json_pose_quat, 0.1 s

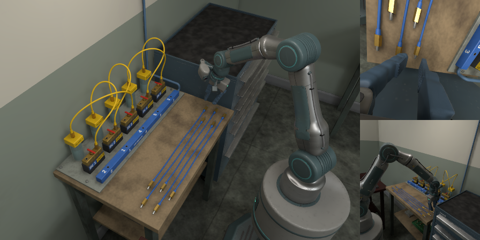R 541 -253 64, 23 -2 -97, 97 -3 23, 30. Base. Camera 175 866 1051, 30 -65 -70, -90 -44 3
{"arm": {"position": [0.541, -0.253, 0.064], "rotation": [0.088, 0.714, 0.690, 0.077], "gripper": 0.030}, "base": [0.000, 0.000, 0.000]}

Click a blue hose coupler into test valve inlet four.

{"arm": {"position": [0.542, -0.246, 0.056], "gripper": 0.020}}
